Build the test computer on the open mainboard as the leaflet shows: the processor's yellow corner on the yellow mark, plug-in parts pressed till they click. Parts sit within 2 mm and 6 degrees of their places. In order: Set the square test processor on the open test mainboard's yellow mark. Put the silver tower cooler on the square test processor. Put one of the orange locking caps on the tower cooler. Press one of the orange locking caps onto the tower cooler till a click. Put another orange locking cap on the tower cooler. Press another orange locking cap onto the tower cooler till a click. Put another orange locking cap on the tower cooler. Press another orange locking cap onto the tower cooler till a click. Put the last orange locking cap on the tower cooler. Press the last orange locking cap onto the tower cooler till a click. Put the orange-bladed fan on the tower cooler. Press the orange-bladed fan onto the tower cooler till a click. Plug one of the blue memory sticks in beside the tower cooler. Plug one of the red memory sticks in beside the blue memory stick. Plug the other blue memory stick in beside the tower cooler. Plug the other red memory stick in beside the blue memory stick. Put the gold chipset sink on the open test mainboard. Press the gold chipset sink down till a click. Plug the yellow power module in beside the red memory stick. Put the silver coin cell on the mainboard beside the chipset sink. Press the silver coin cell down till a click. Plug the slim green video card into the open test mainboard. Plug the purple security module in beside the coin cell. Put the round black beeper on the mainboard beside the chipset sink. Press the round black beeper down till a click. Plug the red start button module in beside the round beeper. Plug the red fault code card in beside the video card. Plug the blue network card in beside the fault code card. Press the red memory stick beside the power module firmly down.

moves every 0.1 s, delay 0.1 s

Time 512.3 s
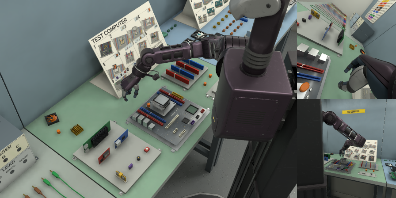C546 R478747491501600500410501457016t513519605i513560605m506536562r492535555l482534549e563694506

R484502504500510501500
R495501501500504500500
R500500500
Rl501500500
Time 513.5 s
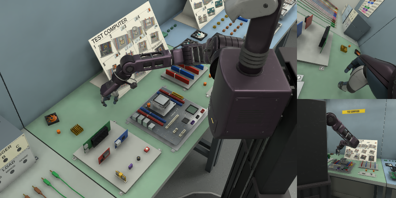C546 R456748481500600500408500461016t513519605i513560605m506536562r492534555l482533550e542697501

B510493560
B508495550
B506496536
B503498519
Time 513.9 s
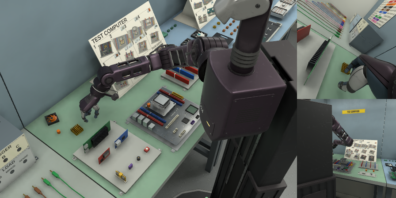C546 R439749460500600500416501445016t513519605i513560605m506536562r492534555l482533550e520697496

hold
hold
hold
hold
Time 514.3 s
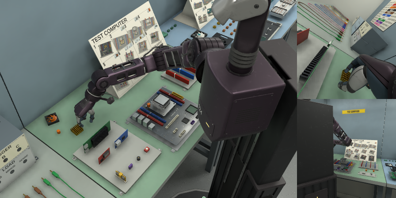C546 R437748456500600500418500442016t513519605i513560605m506536562r492534555l482533550e516697495

hold
R485499499500508500500
R471498498500518500500
R459497496500528500500
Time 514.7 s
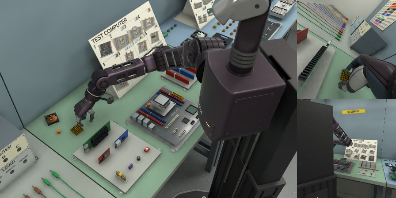C546 R435748457500600500416500445016t513519605i513560605m506536562r492534555l482533550e515698494

R454497496500534500500
R450497497500538501500
R453498497501536501500
R464505498501527501500
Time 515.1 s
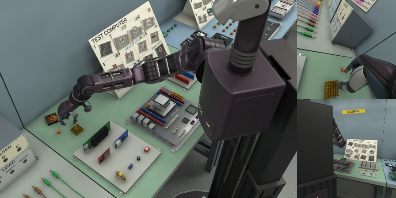C546 R417748456501600499401501487016t513519605i513560605m506536562r492534555l482533550e503703479

R478511498501516501500
R491509499501507501500
R498503499
hold
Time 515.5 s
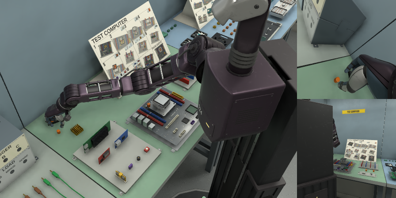C546 R406751455501600500401501514016t513519605i513560605m506536562r492534555l482533550e495703467

hold
hold
hold
R502498499
hold
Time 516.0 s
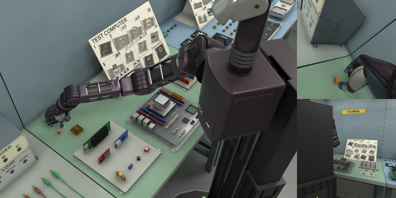C546 R406751455500600500401500514016t513519605i513560605m506536562r492534555l482533550e495703467

hold
hold
R501509499
R501517498500501500500
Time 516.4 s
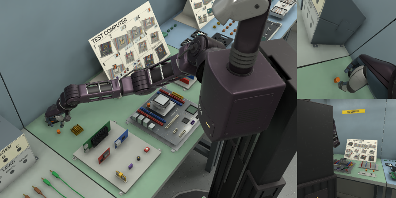C546 R406751455500600500401500514016t513519605i513560605m506536562r492534555l482533550e495703467

R501519498
R501514498
R501508499
hold
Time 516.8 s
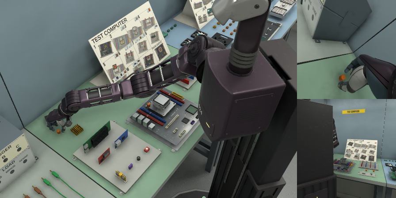C546 R406758455500600500401500515016t513519605i513560605m506536562r492534555l482533550e495704464

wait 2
Rt500506500i500495500
hold
Ri500495500
Rt500505500i500495500
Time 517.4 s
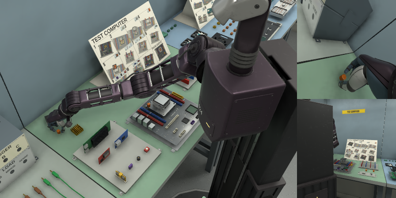C546 R406759455500600500401500515011t513523605i513556605m506536562r492534555l482533550e495704464

Rt500505500i500495500
Rt500505500i501495500
Rt500505500i501495500
Rt500504499i500496499
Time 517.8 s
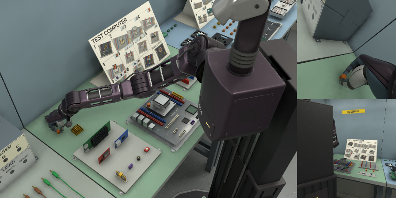C546 R406759455500600500401500515004t513527605i513552606m506536562r492534555l482533550e495704464

Rt501508497i501492497m500500499r500500499l500500499
Rt501512495i502488495m500500497r500500497l500500498
R505493497500498500500
R513483492500493500500t501513496i502488496m500500497l501500498
